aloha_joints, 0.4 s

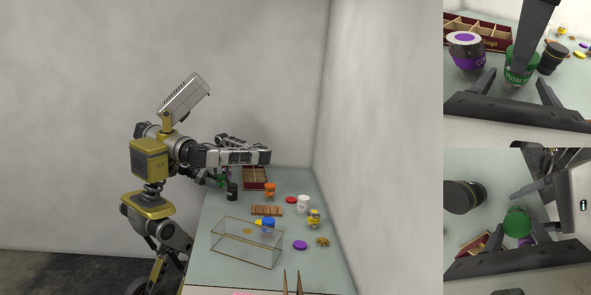R joints 84 30 -89 120 84 -90 -115, 338 -68 84, 1 0 -100, -41 91 0, 55. L joints 69 31 -123 128 -33 -52 -80, 328 -54 36, 54 -77 -34, -82 -58 0, 84. Torso joints 318. Base. Camera -955 -1383 938, 66 67 -35, 72 -70 2
[1.202, 0.546, -2.140, 2.230, -0.576, -0.900, -1.400, 0.76, 1.463, 0.530, -1.561, 2.098, 1.459, -1.578, -2.000, 0.50, 0.318, 0.000, 0.000, 0.000]

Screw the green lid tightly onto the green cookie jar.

[1.194, 0.502, -2.120, 2.175, -0.556, -0.887, -1.393, 0.76, 1.463, 0.531, -1.561, 2.099, 1.458, -1.578, -1.998, 0.41, 0.318, 0.000, 0.000, 0.000]
